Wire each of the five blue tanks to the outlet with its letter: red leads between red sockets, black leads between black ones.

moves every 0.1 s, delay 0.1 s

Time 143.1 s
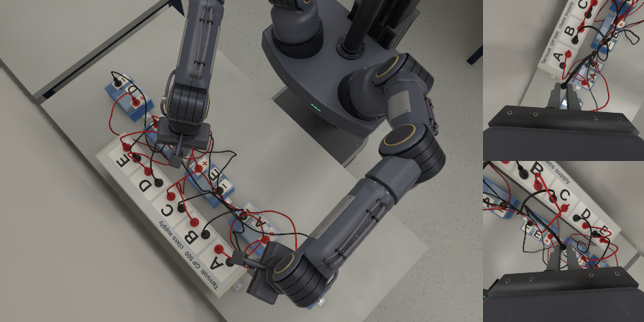C573 R462722319480597488402482511011e485656404 L503721253469594511541503591011e577666304

R547518464484508497500 L485509506504498506500
R548520465484508497500 L486511506504498506500
R547519465484508497500 L486511506503499506500
R543520468486508497500e515505481 L487511506503499506500
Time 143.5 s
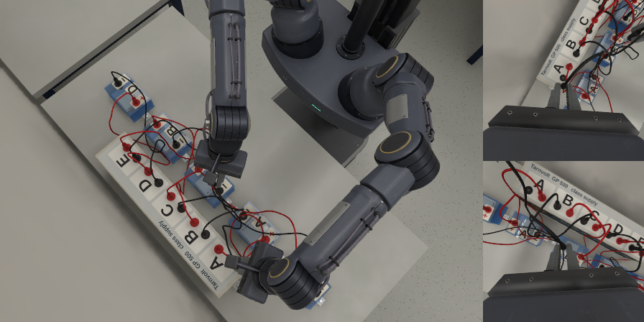C573 R483730302482593468404491527011e491656398 L496725255459590516539501592011e576670302

R539522473487507498500e515507480 L489512506503499505500
R528527481490504498500e514508481 L492515505502499503500
R517532488494502499500e511510482 L495518504501499502500
R507533496e505511485 L498520502
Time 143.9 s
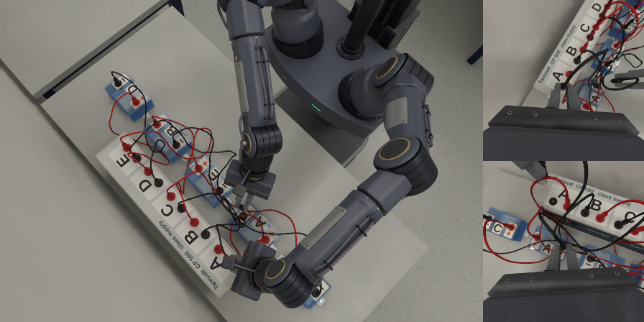C573 R498741291481587454407499536011e498658390 L491732257454587519537500593011e576673300

R502533500499501500500 L500521501
R500526502 L500520502
R500520502 L500517502
R500512502 L501511502
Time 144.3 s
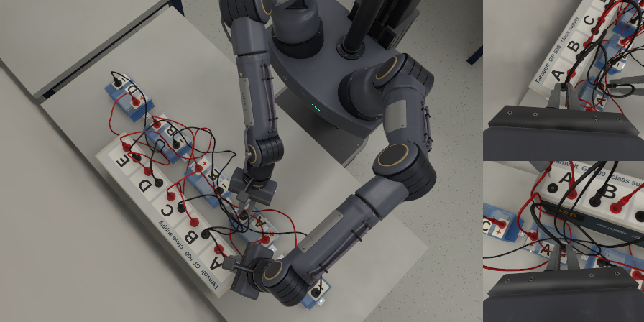C573 R499755290481586453407500537011e500662384 L491741257453586519537500593011e576675298

R500508502 L501507501
L500503502
hold
hold
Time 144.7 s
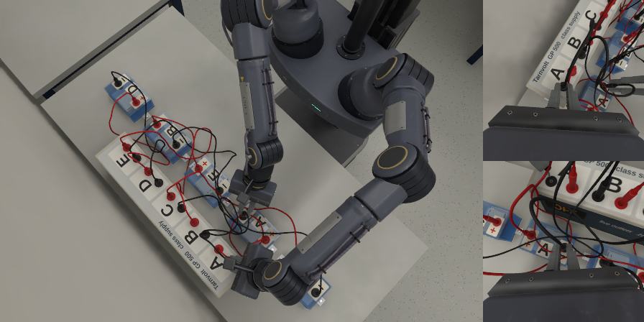C573 R499758290481586453407500537011e501664382 L491744257453586519537500593011e576676297

hold
hold
hold
R499499502 L500499502
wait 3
R500501499 L500499502
